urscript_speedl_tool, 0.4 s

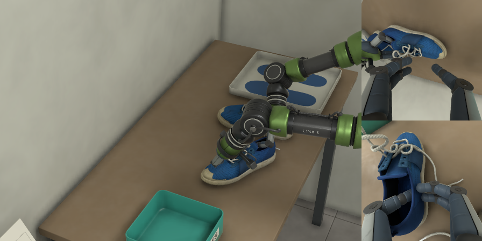R 203 1167 1465, -57 75 -34, -48 3 88, 1, tips 0 -15 127, 12 0 126, -12 6 129. L 125 1075 1316, 0 78 63, -78 40 -48, 40, tips 0 29 146, 12 -28 146, -12 -28 147. Base. Camera 1213, -1 59 81, 100 1 0

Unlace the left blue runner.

speedl(in_tool([0.000, 0.000, 0.000, 0.00, 0.00, 0.00]), a=5) # right
rq_move(255) # right
set_thumb([0.000, 0.000, 0.000]) # right
set_index([0.000, 0.000, 0.000]) # right
set_middle([0.000, 0.000, 0.000]) # right
speedl(in_tool([-0.057, -0.071, 0.027, 0.09, 0.64, 0.03]), a=5) # left
rq_move(174) # left
set_thumb([0.000, 0.000, 0.000]) # left
set_index([0.000, 0.000, 0.000]) # left
set_middle([0.000, 0.000, 0.000]) # left
set_base([0.000, 0.000, 0.000])
